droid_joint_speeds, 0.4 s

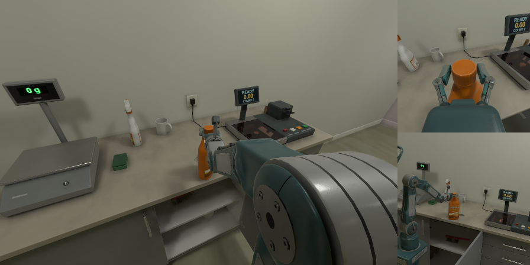R joints 14 0 132 0 -39 0, 534 -129 1155, 97 -24 -4, -24 -97 0, 48. Camera 24 121 1504, 78 -32 -54, -38 -93 0

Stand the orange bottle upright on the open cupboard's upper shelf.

[0.00, 0.00, 0.00, -0.01, -0.01, 0.01, 0.56]
